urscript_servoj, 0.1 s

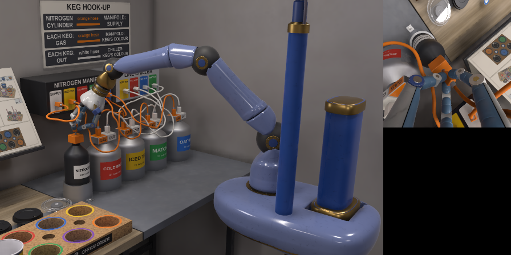R joints -25 38 -6 67 14 44 -13, 691 280 269, 46 29 -84, 76 37 54, 9, tips 0 -10 144, 13 4 146, -13 5 145. Torso joints 581. Base. Camera -568 1346 702, 56 -79 -26, -81 -58 2
servoj([-0.4402, 0.6579, -0.1025, 1.1674, 0.2390, 0.7669, -0.2239])
rq_move(239)
set_thumb([0.000, -0.010, 0.144])
set_index([0.013, 0.004, 0.146])
set_middle([-0.013, 0.005, 0.145])
set_torso([0.581])
set_base([0.000, 0.000, 0.0000])

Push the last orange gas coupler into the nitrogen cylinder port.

servoj([-0.4430, 0.6653, -0.1056, 1.1581, 0.2350, 0.7766, -0.2198])
rq_move(255)
set_thumb([0.000, 0.006, 0.134])
set_index([-0.016, -0.008, 0.126])
set_middle([0.014, -0.008, 0.126])
set_base([0.000, 0.000, -0.0003])
